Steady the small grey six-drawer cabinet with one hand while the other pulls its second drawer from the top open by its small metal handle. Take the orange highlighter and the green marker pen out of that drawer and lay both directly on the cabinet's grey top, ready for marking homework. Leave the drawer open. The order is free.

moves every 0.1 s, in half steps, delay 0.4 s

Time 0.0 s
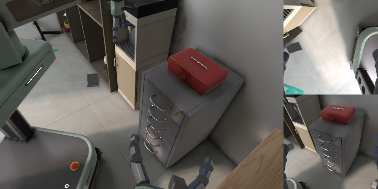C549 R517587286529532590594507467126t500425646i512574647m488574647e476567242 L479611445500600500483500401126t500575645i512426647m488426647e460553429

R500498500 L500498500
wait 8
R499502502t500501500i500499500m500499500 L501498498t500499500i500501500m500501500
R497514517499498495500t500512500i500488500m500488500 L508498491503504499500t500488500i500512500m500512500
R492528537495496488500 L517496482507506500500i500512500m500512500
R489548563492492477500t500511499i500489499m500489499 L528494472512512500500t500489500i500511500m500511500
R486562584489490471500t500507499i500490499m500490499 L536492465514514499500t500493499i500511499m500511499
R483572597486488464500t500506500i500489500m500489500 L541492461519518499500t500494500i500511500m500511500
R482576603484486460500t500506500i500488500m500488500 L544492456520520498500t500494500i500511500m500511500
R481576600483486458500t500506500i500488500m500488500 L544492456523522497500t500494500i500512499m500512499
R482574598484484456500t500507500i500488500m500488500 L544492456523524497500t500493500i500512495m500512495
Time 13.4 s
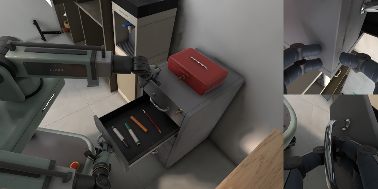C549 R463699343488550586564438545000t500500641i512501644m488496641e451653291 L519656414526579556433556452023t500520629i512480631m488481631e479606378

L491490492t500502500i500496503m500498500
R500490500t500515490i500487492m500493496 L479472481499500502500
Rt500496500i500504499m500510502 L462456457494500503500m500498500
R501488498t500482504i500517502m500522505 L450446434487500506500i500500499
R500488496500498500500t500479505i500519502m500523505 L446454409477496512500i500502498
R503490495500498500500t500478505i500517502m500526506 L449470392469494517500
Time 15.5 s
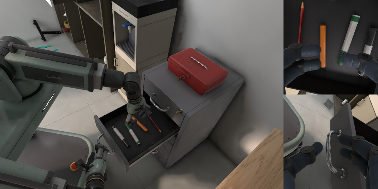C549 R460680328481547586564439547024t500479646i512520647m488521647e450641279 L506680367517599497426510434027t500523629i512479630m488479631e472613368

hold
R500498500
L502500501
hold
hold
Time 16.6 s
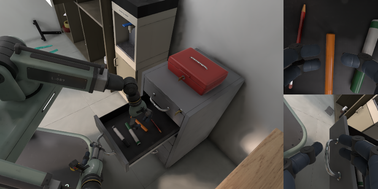C549 R458672326477545587564440548024t500479646i512520647m488520647e449634277 L511695371527595483427509433027t500523629i512479630m488479631e471628379

L499524502
hold
hold
hold
Lt500495500i500505500m500505500
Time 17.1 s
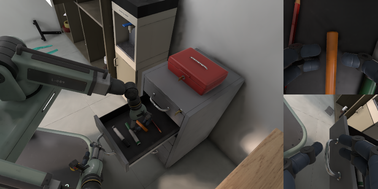C549 R458672326477545587564440548024t500479646i512520647m488520647e449634277 L512703372527595483427509433027t500523629i512479630m488479631e472635380

hold
hold
Lt500497500i500505500m500504500
Li500505500m500504501
Lt500497500i500505500m500504501
Lt500497500i500505500m500504501
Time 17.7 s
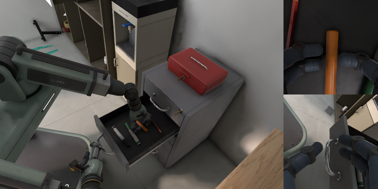C549 R458672326477545587564440548024t500479646i512520647m488520647e449634277 L512704373527595483427509433019t500519629i512482630m488482630e472636381

Lt500501500i500501500m500504501
Lt500500499i500501499m500501500
Lt500497498i500502498m500501499
Lt500495497i500503498m500502499
Lm500502499
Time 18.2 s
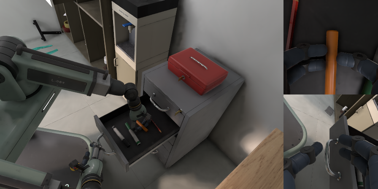C549 R458672326477545587564440548024t500479646i512520647m488520647e449634277 L512704373527595483427509433012t500516630i512487631m488486630e472636381

Lt500495498i500504499m500504499
hold
hold
L499480497
L498458496
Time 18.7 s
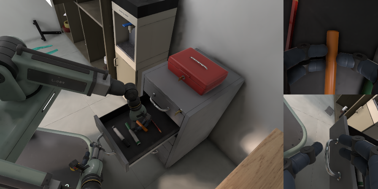C549 R458672326477545587564440548024t500479646i512520647m488520647e449634277 L512704373527595483427509433011t500516629i512488630m488487630e472636381

L492426493t500497499
L486402488499502502500i500503498m500503499
L486384480500504504500
L488372472499506509500
L496366470498506511500m500503498
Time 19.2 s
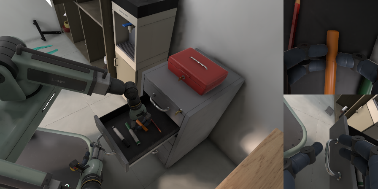C549 R458672326477545587564440548024t500479646i512520647m488520647e449634277 L511701372527595483427509433011t500515629i512488631m488487630e472634380

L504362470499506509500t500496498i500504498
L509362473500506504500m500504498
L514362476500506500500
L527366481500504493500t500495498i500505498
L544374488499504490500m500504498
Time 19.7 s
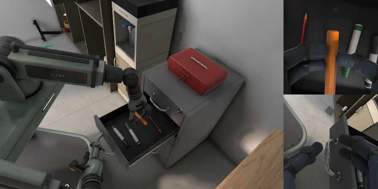C549 R458672326477545587564440548024t500479646i512520647m488520647e449634277 L509678368523596482424506435011t500516629i512488630m488487630e470617378

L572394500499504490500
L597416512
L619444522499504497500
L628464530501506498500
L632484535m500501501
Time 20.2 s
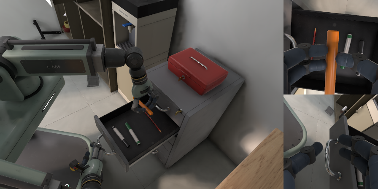C549 R458672326477545587564440548024t500479646i512520647m488520647e449634277 L514652364524595481422508437010t500515629i512488631m488488630e473596375

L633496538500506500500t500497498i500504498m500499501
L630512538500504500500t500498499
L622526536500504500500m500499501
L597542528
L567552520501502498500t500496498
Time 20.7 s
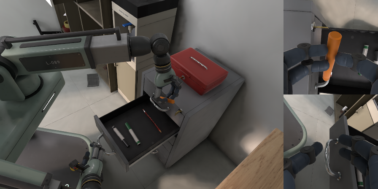C549 R458672326477545587564440548024t500479646i512520647m488520647e449634277 L537642369525595481420509440008t500515630i512488631m488491629e494587378

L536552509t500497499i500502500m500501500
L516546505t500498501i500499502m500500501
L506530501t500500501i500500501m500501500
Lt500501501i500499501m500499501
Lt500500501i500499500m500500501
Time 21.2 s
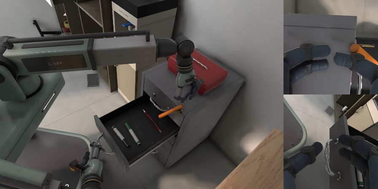C549 R458672326477545587564440548024t500479646i512520647m488520647e449634277 L558649374524595480419509442004t500512628i512492629m488490630e517591384

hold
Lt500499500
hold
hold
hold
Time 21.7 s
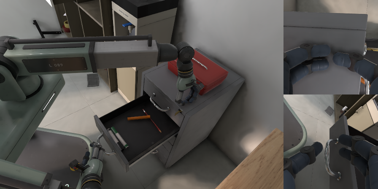C549 R458672326477545587564440548024t500479646i512520647m488520647e449634277 L559654375525595480419509442004t500511630i512491630m488490630e519596385

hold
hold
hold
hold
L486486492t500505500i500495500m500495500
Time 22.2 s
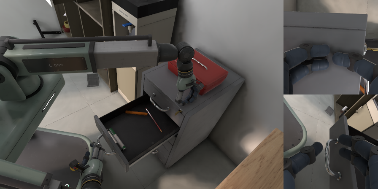C549 R458672326477545587564440548024t500479646i512520647m488520647e449634277 L559654375525595480419509442003t500511629i512491630m488490631e519596385

L470472485t500517500i500483500m500481499
L440462479501502498500t500524504i500472508m500469507
L415460479504504498500t500523510i500474512m500474511
L392468486t500518511m500484510
L377478493505506499500i500492505
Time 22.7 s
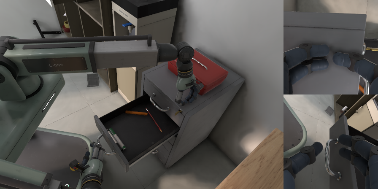C549 R458672326477545587564440548024t500479646i512520647m488520647e449634277 L558653374525595480419509442008t500513629i512489630m488488631e519596384

L370492501506506501500
L367500506508506502500
L367508511509504505500m500500501
L369514514508504507500
L375524520508502514500
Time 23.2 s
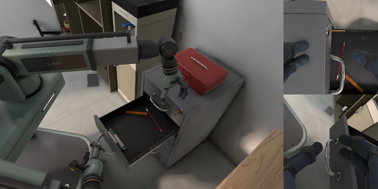C549 R458672326477545587564440548024t500479646i512520647m488520647e449634277 L540647371526595482418512444065t500542641i512460642m488459642e502591381

L383538527506502522500
L397556535506500529500
L409572542503500534500
L424588551504496533500
L438598554504494530500
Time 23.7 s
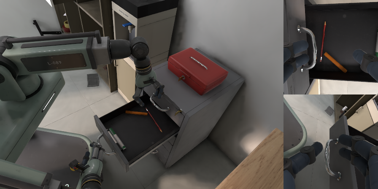C549 R458672326477545587564440548024t500479646i512520647m488520647e449634277 L514650374522597486416511447066t500542642i512459643m488459643e478592380

L458608557504492525500
L476612558502492524500
L498610555501494526500
L515602550499496525500
L527584541501498519500
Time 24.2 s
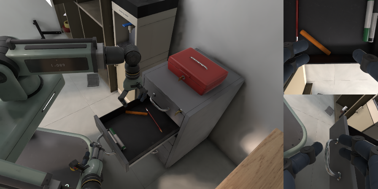C549 R458672326477545587564440548024t500479646i512520647m488520647e449634277 L497666383502599489416495446066t500542642i512459643m488459643e471602385

L529566530500500512500
L521540519500500507500
hold
hold
hold
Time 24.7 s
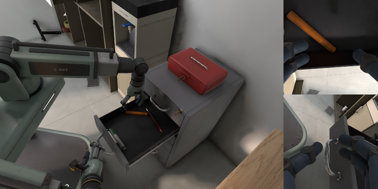C549 R458672326477545587564440548024t500479646i512520647m488520647e449634277 L498686393486598489420482443066t500542642i512459643m488459643e481619394

hold
L501510498
L501522498
L500532500
L498534499
L498534499
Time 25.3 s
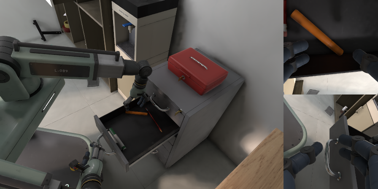C549 R458672326477545587564440548024t500479646i512520647m488520647e449634277 L499690395484598489420481443066t500542642i512459643m488459643e486624396

L500534496
L498528487
L499518478
L496508470
L497504466
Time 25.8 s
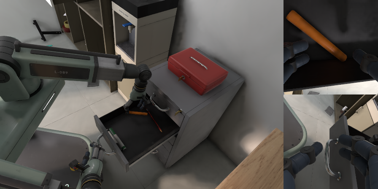C549 R458672326477545587564440548024t500479646i512520647m488520647e449634277 L499696395484598489420481443066t500542642i512459643m488459643e486628396

L496500463
L496500463
L496498463
L494498462
L496498463
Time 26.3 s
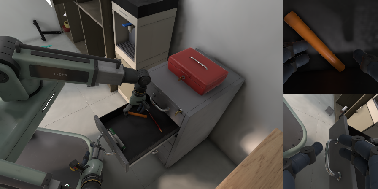C549 R458672326477545587564440548024t500479646i512520647m488520647e449634277 L499699390484598489420481443066t500542642i512459643m488459643e486631393

L496494463
L497478468
L497460473
L498444480
L497442485
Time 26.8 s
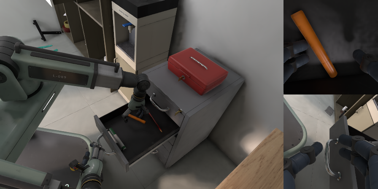C549 R458672326477545587564440548024t500479646i512520647m488520647e449634277 L498699383484598489420481443066t500542642i512459643m488459643e484631387

L500456493
hold
L501490498
hold
hold
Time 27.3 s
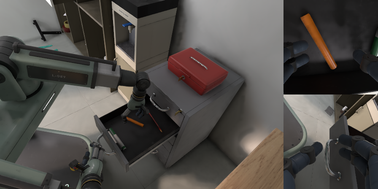C549 R458672326477545587564440548024t500479646i512520647m488520647e449634277 L498691378484598489420481443066t500542642i512459643m488459643e483625383

hold
hold
hold
hold
L500500500501496498500t500497497i500507490m500507490
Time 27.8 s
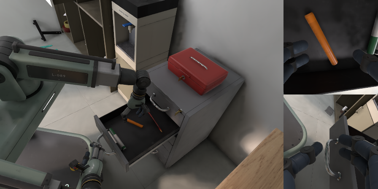C549 R458672326477545587564440548024t500479646i512520647m488520647e449634277 L498689378484598489420481443066t500542642i512459643m488459643e483623382

L499502502503490495500t500490492i500512488m500512488
L499506502504484493500t500488488i500511489m500511489
L499508502505480491500t500491491i500510495m500510495
L499510502506476490500m500509499
L500510500507472488500t500498499i500505500m500505500
L500510500508470486500t500496500i500505500m500504500
L500508500508468486500t500494500
